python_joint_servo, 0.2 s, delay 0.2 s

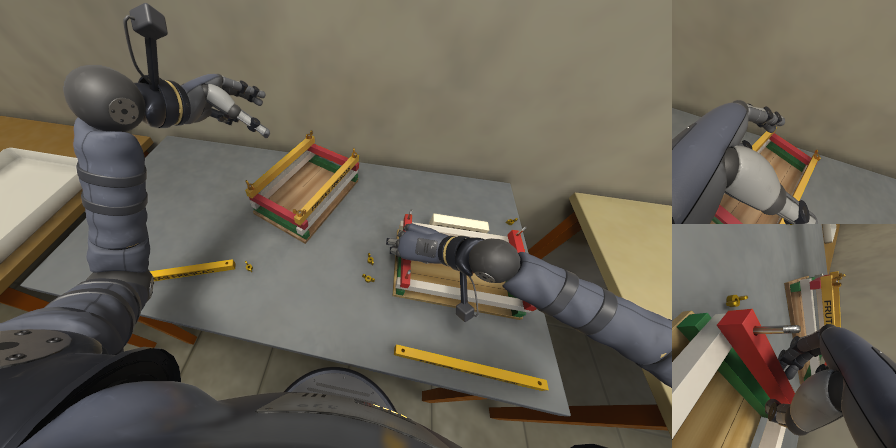R joints 40 53 -68 121 42 -38 -32, 473 -100 81, 60 2 -80, 0 100 2, 30, tips 15 24 124, 24 69 125, 7 70 126, -10 41 65, -21 39 59. L joints 30 34 6 127 51 -88 72, 535 233 361, 35 -73 -58, -91 -42 -1, 96, tips 15 12 123, 23 -106 124, 6 -106 125, -10 -40 67, -22 -39 60. Torso joints 743. Base. Camera 122 13 625, 58 11 -81, 18 -98 0
right.servo_j([0.702, 0.921, -1.183, 2.119, 0.729, -0.670, -0.555])
right.gripper.move(0.030)
right.move_thumb(0.015, 0.024, 0.124)
right.move_index(0.024, 0.069, 0.125)
right.move_middle(0.007, 0.070, 0.126)
right.move_ring(-0.010, 0.041, 0.065)
right.move_little(-0.021, 0.039, 0.059)
left.servo_j([0.522, 0.599, 0.106, 2.215, 0.892, -1.540, 1.250])
left.gripper.move(0.096)
left.move_thumb(0.015, 0.012, 0.123)
left.move_index(0.023, -0.106, 0.124)
left.move_middle(0.006, -0.106, 0.125)
left.move_ring(-0.010, -0.040, 0.067)
left.move_little(-0.022, -0.039, 0.060)
torso.move(0.743)
base.move(0.000, 0.000, 0.000)

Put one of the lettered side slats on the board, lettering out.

right.servo_j([0.814, 0.977, -1.187, 2.175, 0.941, -0.718, -0.631])
right.move_ring(-0.010, 0.040, 0.066)
right.move_little(-0.022, 0.039, 0.059)
left.servo_j([0.523, 0.599, 0.105, 2.216, 0.891, -1.540, 1.251])
left.move_middle(0.005, -0.106, 0.125)
left.move_ring(-0.010, -0.041, 0.066)
left.move_little(-0.021, -0.040, 0.061)
